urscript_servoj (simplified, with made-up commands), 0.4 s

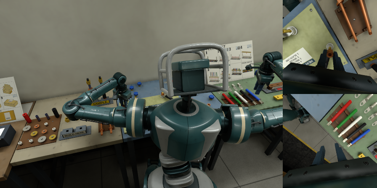R joints 144 80 -123 101 -78 108 -58, 373 -450 185, 1 0 -100, 98 -20 1, 33. L joints 93 89 -81 133 99 -99 19, 297 344 89, 0 0 -100, 43 90 0, 21. Torso joints 270. Base. Camera -497 92 822, 78 13 -62, 12 -99 -6
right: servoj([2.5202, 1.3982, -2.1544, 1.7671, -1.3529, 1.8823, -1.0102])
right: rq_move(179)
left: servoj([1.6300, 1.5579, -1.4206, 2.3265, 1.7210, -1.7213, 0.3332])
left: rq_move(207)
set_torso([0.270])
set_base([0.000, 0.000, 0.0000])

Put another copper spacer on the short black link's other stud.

left: servoj([1.6078, 1.5613, -1.4360, 2.3332, 1.6947, -1.6936, 0.3330])
left: rq_move(230)
set_base([0.000, 0.000, 0.0002])
